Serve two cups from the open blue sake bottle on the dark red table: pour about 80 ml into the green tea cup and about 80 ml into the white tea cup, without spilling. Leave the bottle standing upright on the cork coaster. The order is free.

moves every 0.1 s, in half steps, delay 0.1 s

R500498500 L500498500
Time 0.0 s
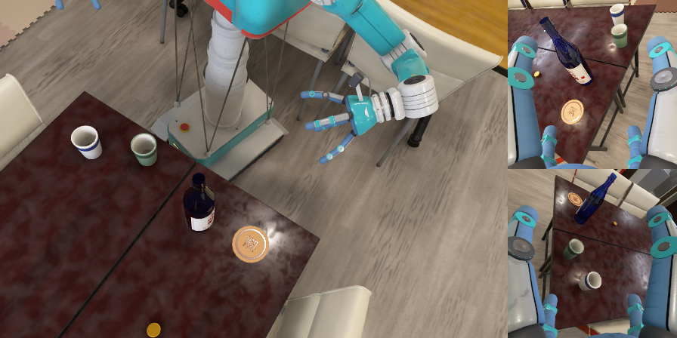C565 R432667428549542423414512451126t500427623i572500623m500572623r428500623e389683528 L556679357412546488470465589126t500573623i573500623m500427623r427500623e622691423

L494504498501498503500
L484516492504496510500
L472530485509492516500
L461544478509490521500
L453558473512488524500
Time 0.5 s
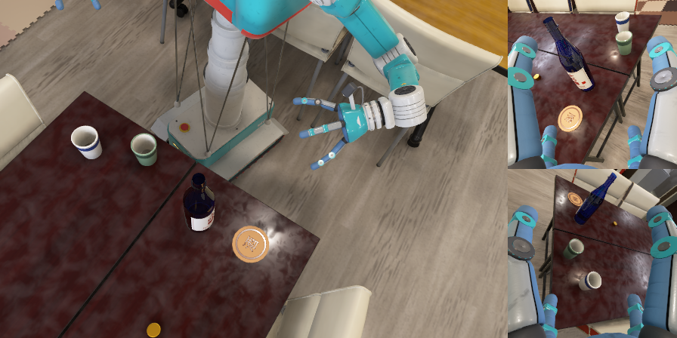C565 R431667428549542423414512451126t500427623i572500623m500572623r428500623e389683528 L551685354409539486469458586126t500573623i573500623m500427623r427500623e619695424

L445570470513486527500
L443576469511486526500
L444578467511488526500
L444578467512488524500
L445578470511488522500
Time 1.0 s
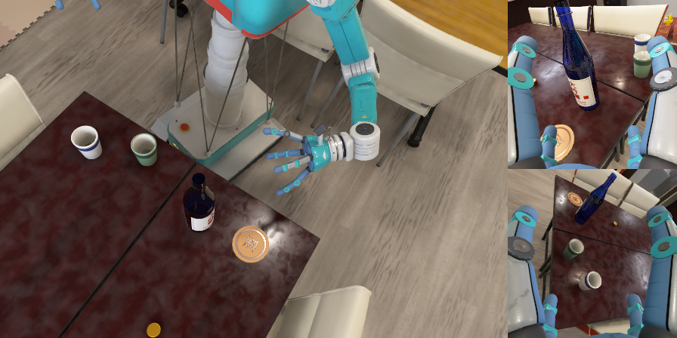C565 R431667428549542423414512451126t500427623i572500623m500572623r428500623e389683528 L536705345404517478472442576126t500573623i573500623m500427623r427500623e601711426

L449574471510490519500
L450568474509490516500
L455556478507492514500
L462546483504494510500
L469538486503496508500
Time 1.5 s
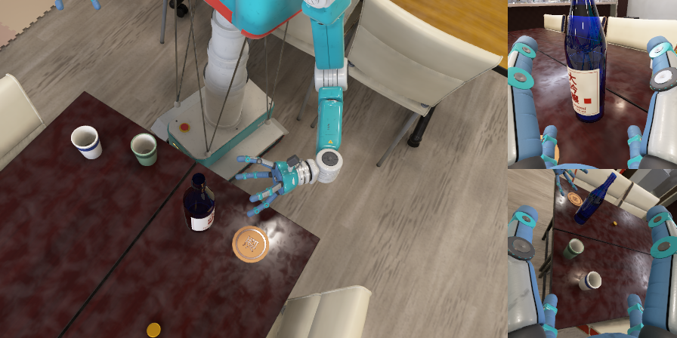C565 R431667428549542423414512451126t500427623i572500623m500572623r428500623e389683528 L522724338404503471477431569126t500573623i573500623m500427623r427500623e584720426

L476528490502496505500
L485516494501498503500
hold
L500498500
hold
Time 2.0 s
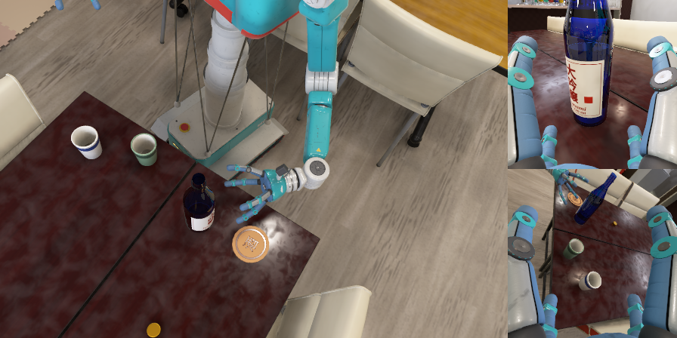C565 R431667428549542423414512451126t500427623i572500623m500572623r428500623e389683528 L518729336405500469478430567126t500573623i573500623m500427623r427500623e577722424

hold
hold
hold
L502496501
hold
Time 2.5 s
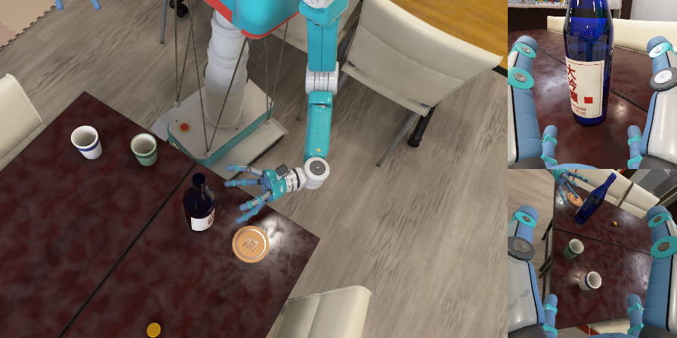C565 R431667428549542423414512451126t500427623i572500623m500572623r428500623e389683528 L518729336405500469478430567126t500573623i573500623m500427623r427500623e577721424

L502496501
hold
hold
L485498494
L468500487
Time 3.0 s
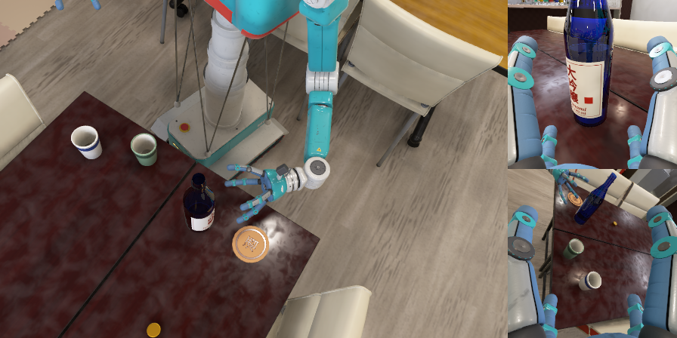C565 R431667428549542423414512451126t500427623i572500623m500572623r428500623e389683528 L517729335405500469478430567126t500573623i573500623m500427623r427500623e577721424

L452500481501500503500
L442498477
L440498478e458504475
L443498480
L451498483
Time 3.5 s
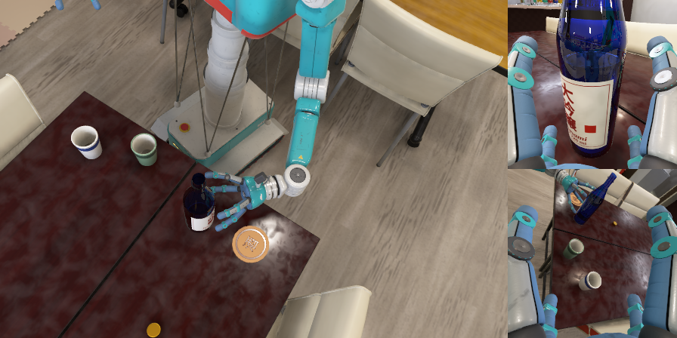C565 R431667428549542423414512451126t500427623i572500623m500572623r428500623e389683528 L503730330405499469479429567126t500573623i573500623m500427623r427500623e570722418

L460498486
L470498490
L479498494
L491496496
L498496499
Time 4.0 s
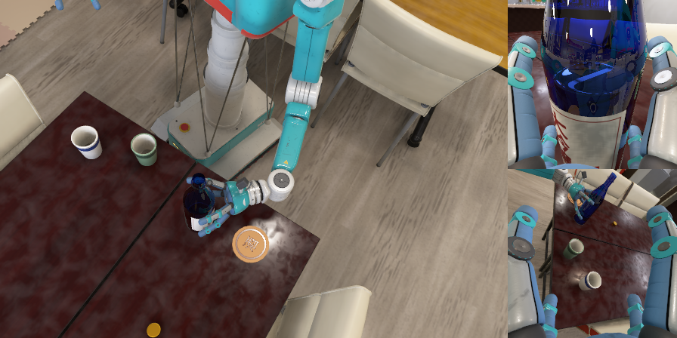C565 R431667428549542423414512451126t500427623i572500623m500572623r428500623e389683528 L494730327405499469478429567126t500573623i573500623m500427623r427500623e563722413

hold
hold
Lt500495500i495500500m500505500r505500500
hold
Lt500495500i495500500m500505500r505500500
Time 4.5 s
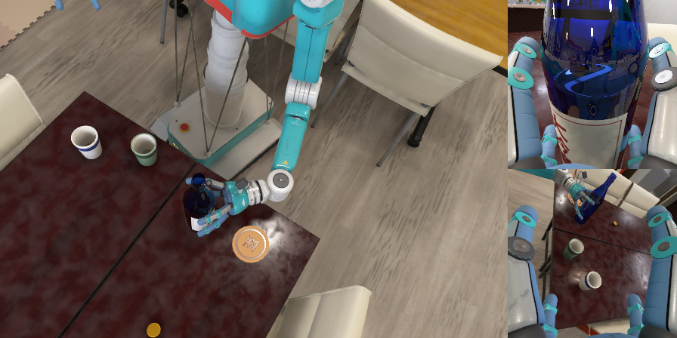C565 R431667428549542423414512451126t500427623i572500623m500572623r428500623e389683528 L494730326405499469478429567126t500570623i570500623m500430623r430500623e563722413

Lt500496500i496500500m500504500r504500500
Lt500497500i496500500m500504500r504500500
Lt500497500i496500500m500504500r504500500
Lt500497500i496500500m500504500r504500500
Lt500497500i496500500m500504500r504500500
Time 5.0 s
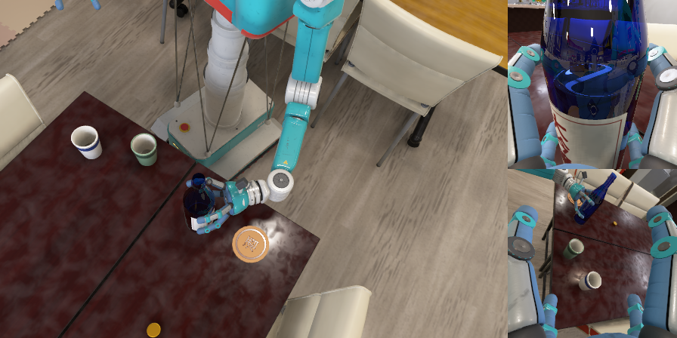C565 R431667428549542423414512451126t500427623i572500623m500572623r428500623e389683528 L494730326405499469478429567114t500564623i563500623m500437623r437500623e563722413

Lt500497500i496500500m500504500r504500500
Lt500497500i496500500m500504500r504500500
Lt500497500i496500500m500504500r504500500
Lt500499500i496500500m500504500r504500500
Lt500502500i496500500m500504500r499500500
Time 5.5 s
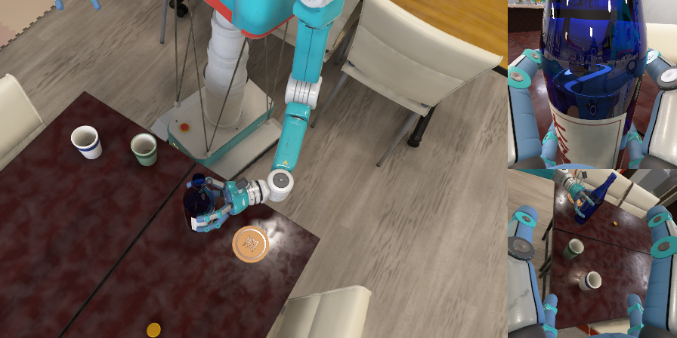C565 R431667428549542423414512451126t500427623i572500623m500572623r428500623e389683528 L494730327405499469478429567105t500560623i558500623m500442623r442500623e563722413

Li496500500m500504500r499500500
Lt500499500i499500500m500501500r501500500
Lt500486500i483500500m500517500r519500500
Lt500474499i467500496m500534496r536500496
Lt500467497i455500490m500545490r546500491
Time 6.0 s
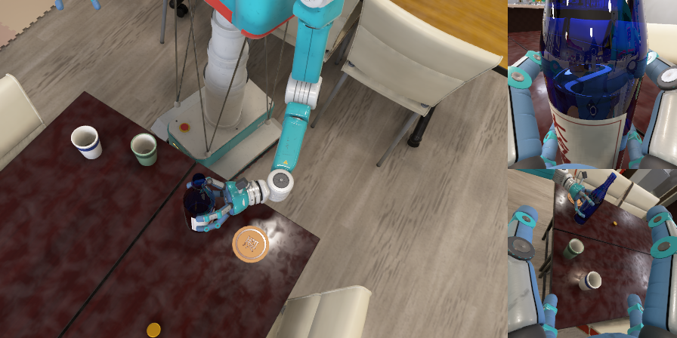C565 R431667428549542423414512451126t500427623i572500623m500572623r428500623e389683528 L494730326405499469478429567100t500558623i554500623m500446623r444500623e563722413

L497492503m500544490
L490480503r541500492
L476468506500504500500
L458460509500510500500
L438458514496512499500
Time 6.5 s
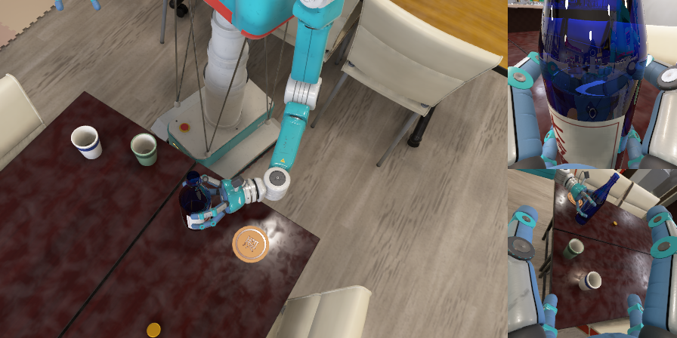C565 R431667428549542423414512451126t500427623i572500623m500572623r428500623e389683528 L490727327404500471480429567096t500556623i553500623m500447623r448500623e563722413

L422464517489514496500
L415468520482516491500i458499490m501544489r539499492e460494471
L419476520477516489500i458499490m501544489r539499492
L426480518475516488500i458499490m502544489r539499492
R503496503 L434484515475514486500i458499490m502544489r539499492
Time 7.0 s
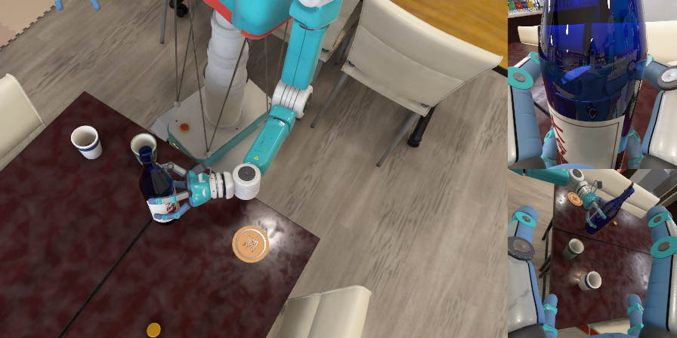C565 R431667428549542423414512451126t500427623i572500623m500572623r428500623e389683528 L468720332401504485485441579096t500556623i553500623m500447623r448500623e555721406

L438488514476512484500i458498490m502544489r539498492
L443492514474510483500i458498490m502544489r539498492
L447494514472508483500i458498490m502544489r539498492
L450496512472508483500i458498490m503544489r539498492
L454498512474510483500i458498490m503544489r539498492
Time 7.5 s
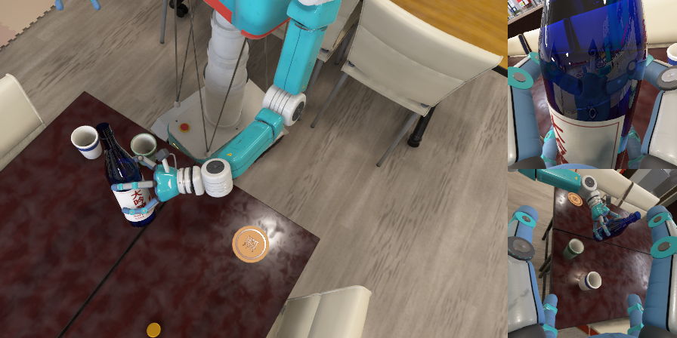C565 R431667428549542423414512451126t500427623i572500623m500572623r428500623e389683528 L451720335402517493487464592096t500556623i553500623m500447623r448500623e548717398

L457502511474508483500i458498490m503544489r539498492
L459506512474506483500i458498490m503544489r539498492e472490489
L463506511474506483500i458498490m503544489r539498492
L468506511476506484500i458497490m503544489r539497492
L476510508478504485500i458497490m504543489r539497492
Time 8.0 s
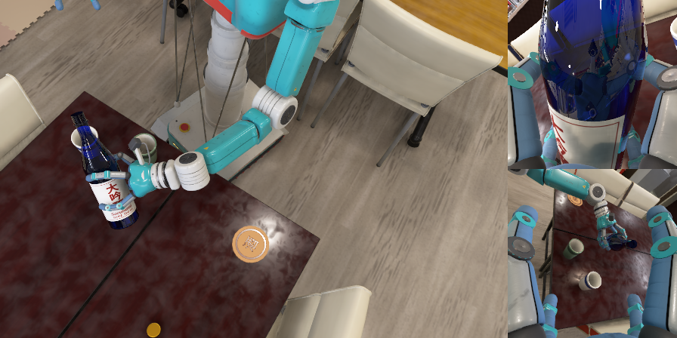C565 R431667428549542423414512451126t500427623i572500623m500572623r428500623e389683528 L439724338405531494490489599096t500556623i553500623m500447623r448500623e541714393

L483508506481502488500i458497490m504543489r539497492
L487508506482502491500i458497490m504544489r539497492
L491506505484502492500i458497490m504544489r539497492
L494504504488500493500i458497491m504544490r539497493
L499504502491500494500i458497491m504544490r539497493
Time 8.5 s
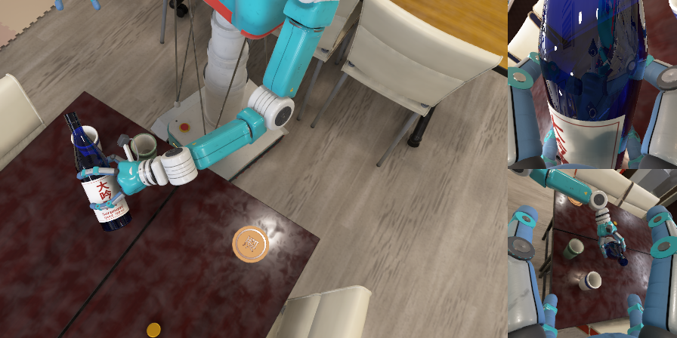C565 R431667428549542423414512451126t500427623i572500623m500572623r428500623e389683528 L434729339409540490492506600096t500556623i553500623m500447623r448500623e538713391

L501502503493500495500i458497491m504544490r539497493
L502498501493500497500i458497490m504544489r539497493
Li458497490m504544489r539497493
Li458497490m505544489r539497493
Li458497490m505544489r538497493
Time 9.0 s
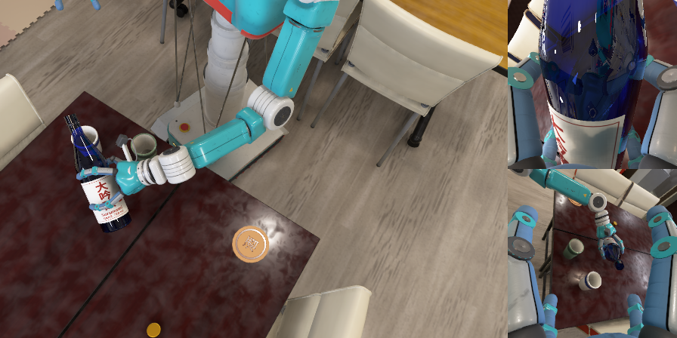C565 R431667428549542423414512451126t500427623i572500623m500572623r428500623e389683528 L434730339410541489492511599096t500556623i553500624m500447623r448500623e538712391

Li458497490m505544489r538497493
Li458497490m505544489r538497493
Li458497490m505544489r538497493
L503490503i458497490m505544489r538496493
Li458497490m505544489r538496493
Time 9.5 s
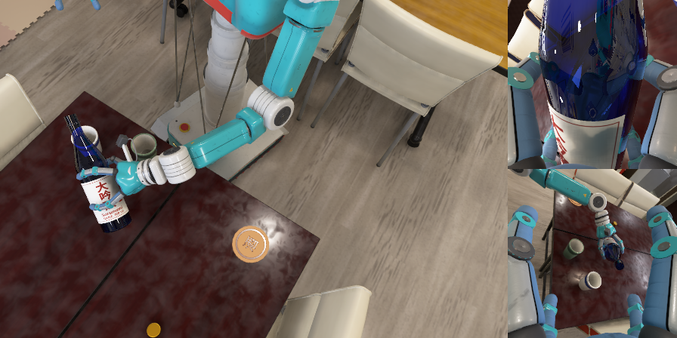C565 R431667428549542423414512451126t500427623i572500623m500572623r428500623e389683528 L434730339410541489492511599096t500556623i553500624m500447623r448500623e538713391

Lt501471498i458496490m505544489r538496494
Li458496490m505544489r538496494
Li458496490m505544489r538496494
Li458496490m505544489r538496494
L504496501494500498500t501471498i458496490m505545489r538496494
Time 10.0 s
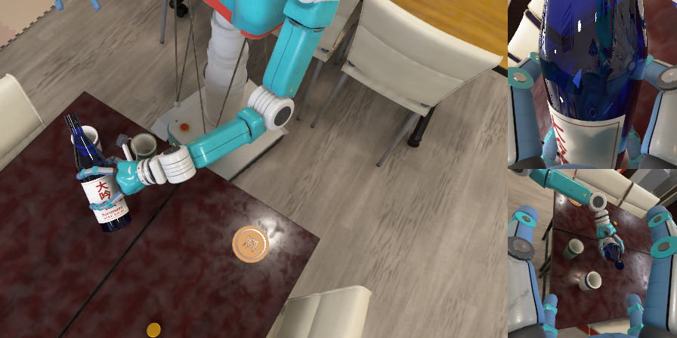C565 R431667428549542423414512451126t500427623i572500623m500572623r428500623e389683528 L434730339410541489492511599096t500556623i553500624m500447623r448500623e538713391

L505502498489500496500t501471498i458496490m506545489r538496494
L507508494483500493500t501471498i458496490m506545489r537496494
L507512494482500491500t501471498i458496490m506545489r537496494e500502504
L508514497480500490500t501471498i458496490m506545489r537496494
L506516496480500490500t501471498i458496490m506545489r537496494
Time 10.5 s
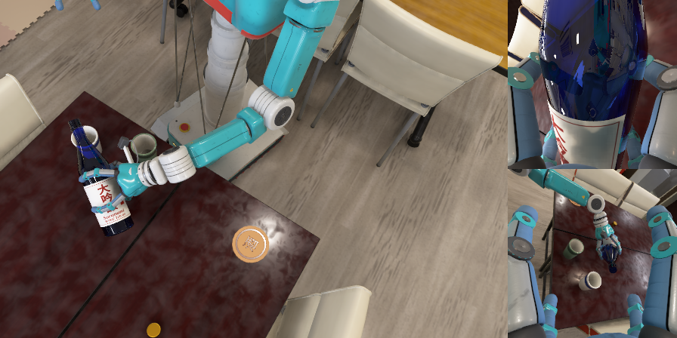C565 R431667428549542423414512451126t500427623i572500623m500572623r428500623e389683528 L435734337412545484493523597096t500557623i552500624m500447623r448500623e538713392

L507516494478500491500i458496490m506545489r537496494
L507512492478500491500i458496490m506545488r537496494
L506508496478500489500t501472498i458496490m506545489r537496494
L505500498478500489500t501472498i459496490m506545488r537496494
L504486500480500492500t501472498i459496490m506545489r537496494
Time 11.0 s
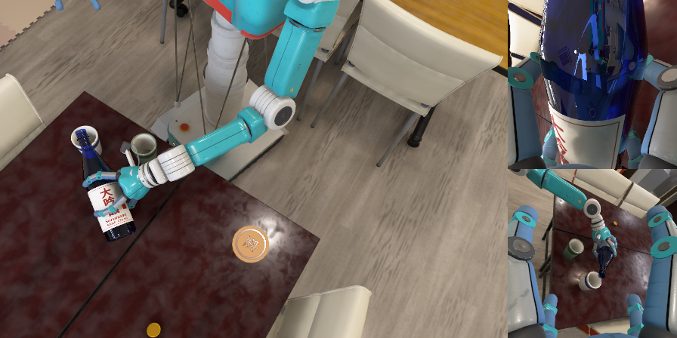C565 R431667428549542423414512451126t500427623i572500623m500572623r428500623e389683528 L436740335417549474497542591096t500557623i552500624m500447623r448500623e539713392

L503474499483500493500t501472498i459496490m506545489r536496494
L502472501488500493500t500465495i454500487m500546487r545500488
L504476501490500494500
L504482501493500497500
L504484501494500498500
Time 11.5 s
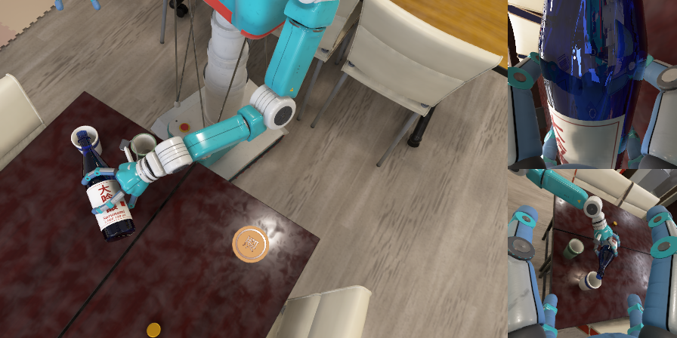C565 R431667428549542423414512451126t500427623i572500623m500572623r428500623e389683528 L437736334420550468500553585096t500556623i553500624m500447623r448500623e539713392

L501486503494500498500
L501486503
L503488503498500499500e494502509
L504488501e494502509
L503490503498500499500e499502504
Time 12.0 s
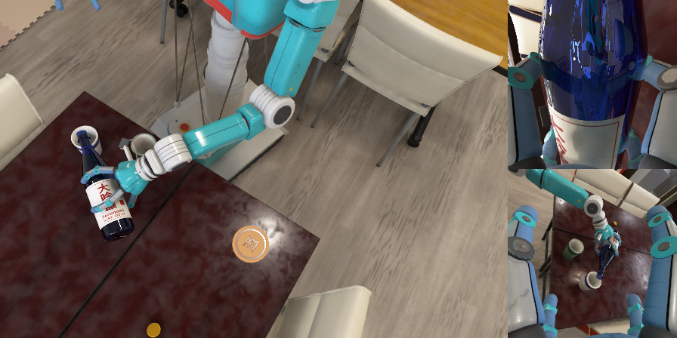C565 R431667428549542423414512451126t500427623i572500623m500572623r428500623e389683528 L437735334420550467500556583096t500556623i553500624m500447623r448500623e539714393

L501488503496500499500e501500498
hold
hold
hold
L504492501
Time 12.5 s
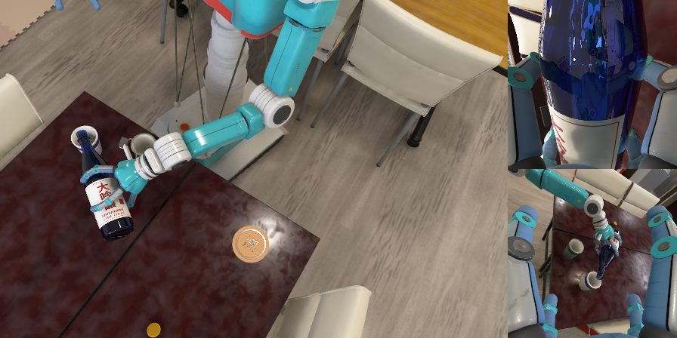C565 R431667428549542423414512451126t500427623i572500623m500572623r428500623e389683528 L436734334420550466501557582096t500556623i553500624m500447623r448500623e539714393

hold
hold
hold
hold
hold
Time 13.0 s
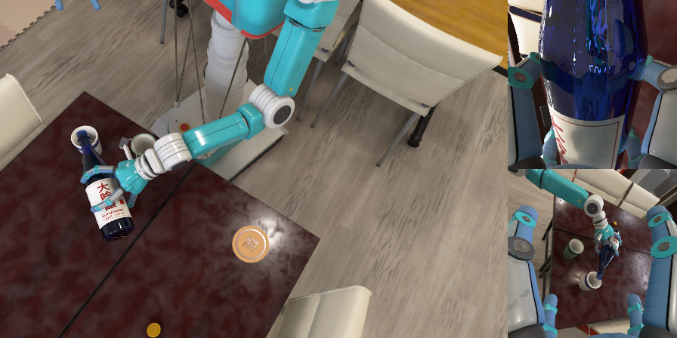C565 R431667428549542423414512451126t500427623i572500623m500572623r428500623e389683528 L437734334420550466501557582096t500556623i553500624m500447623r448500623e539714393

hold
hold
hold
hold
hold
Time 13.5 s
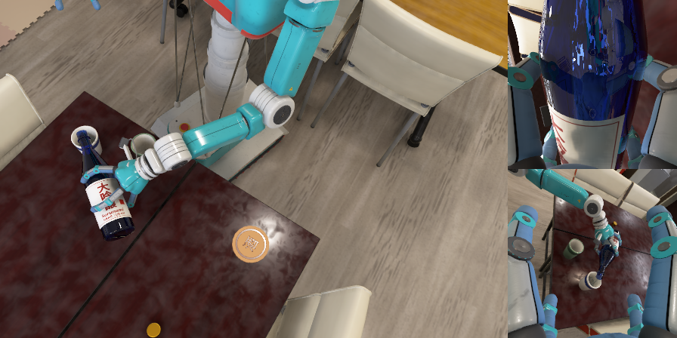C565 R431667428549542423414512451126t500427623i572500623m500572623r428500623e389683528 L437734334420550466501557582096t500556623i553500624m500447623r448500623e539714393

hold
hold
hold
hold
hold
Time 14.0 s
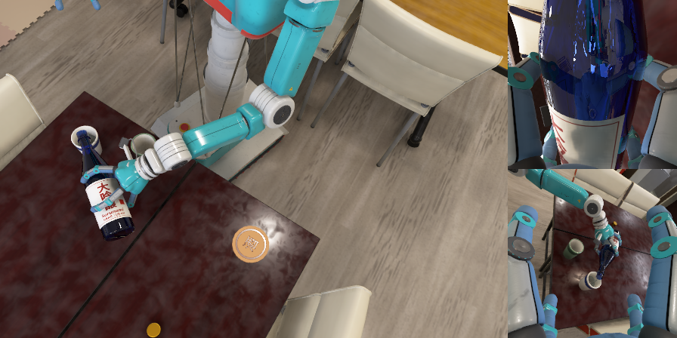C565 R431667428549542423414512451126t500427623i572500623m500572623r428500623e389683528 L437734334420550466501557582096t500556623i553500624m500447623r448500623e539714393

hold
hold
hold
L504496501503500503500
L504504501507500505500
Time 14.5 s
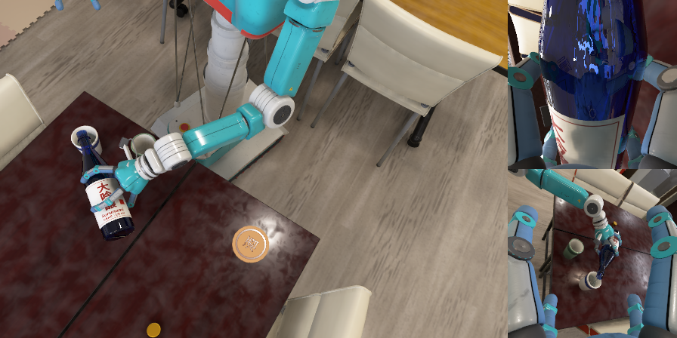C565 R431667428549542423414512451126t500427623i572500623m500572623r428500623e389683528 L437734334420550466501557582096t500556623i553500624m500447623r448500623e539714393

L504514501513500505500
L501518503517500507500
L501512503518500509500
L500504504520500510500
L500492506519500507500
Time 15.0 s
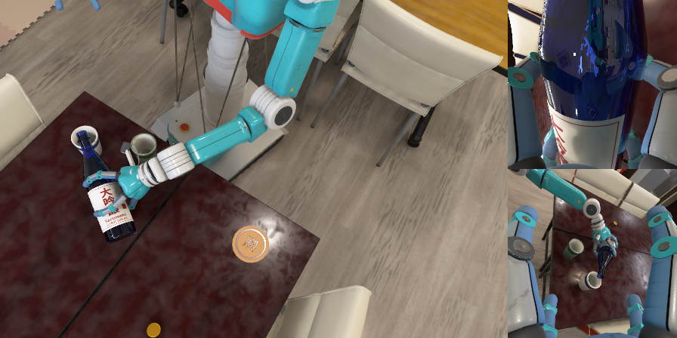C565 R431667428549542423414512451126t500427623i572500623m500572623r428500623e389683528 L437740335417548473497544590096t500556623i553500624m500447623r448500623e539713392

L502482507517500507500
L513480505
L525484501502500501500
L539488500
L548488498500500500500e536510508
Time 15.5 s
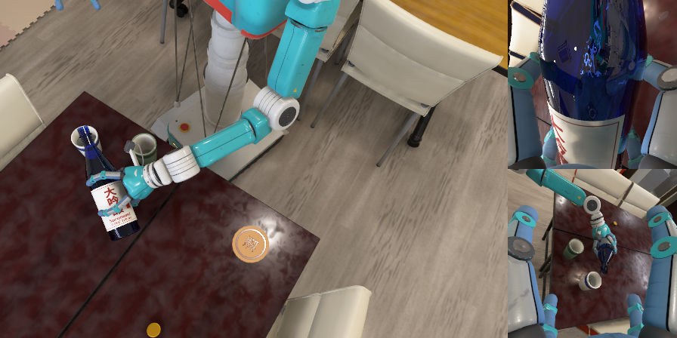C565 R431667428549542423414512451126t500427623i572500623m500572623r428500623e389683528 L440738335414547478495534594096t500556623i553500624m500447623r448500623e542713392

L558490495
L566490496
L568492497500500500500
L565492498
L559492498
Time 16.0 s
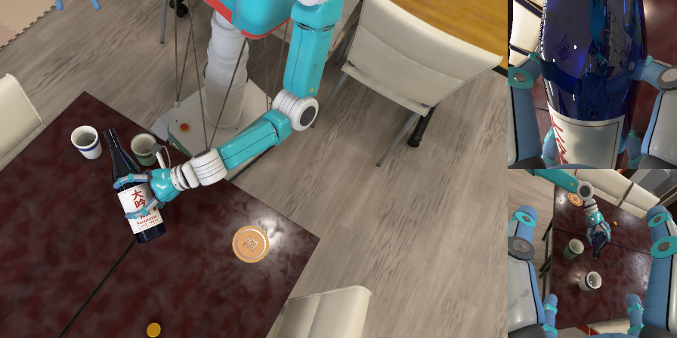C565 R431667428549542423414512451126t500427623i572500623m500572623r428500623e389683528 L456737334414547479495533594096t500556623i553500624m500447623r448500623e555716393

L555492496500500500500
L548494498e533502509
L542494497
L535494499500500500500
L530494499
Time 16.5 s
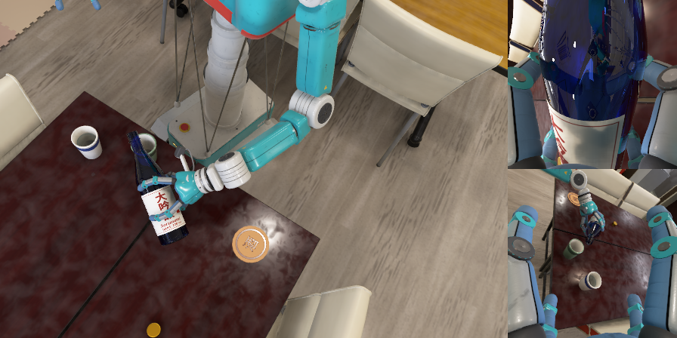C565 R431667428549542423414512451126t500427623i572500623m500572623r428500623e389684528 L469737333414547479494532595096t500556623i553500624m500447623r448500623e566716395

L524496499
L517496500
hold
L504494501500500500500
hold
